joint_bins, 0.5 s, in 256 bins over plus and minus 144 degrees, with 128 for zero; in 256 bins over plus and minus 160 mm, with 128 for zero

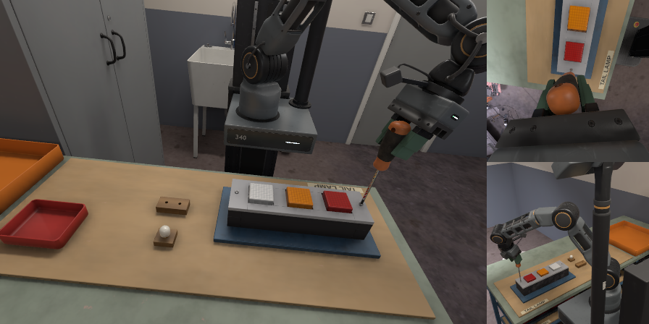R joints -40 28 87 -21 74 120, 466 251 240, 12 -35 -93, -95 -30 -1, 32. Torso joints 559. Base. Camera 880 -28 461, -81 0 -58, -7 99 8

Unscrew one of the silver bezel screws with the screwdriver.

128 121 139 125 112 100 3 128 128 128 128
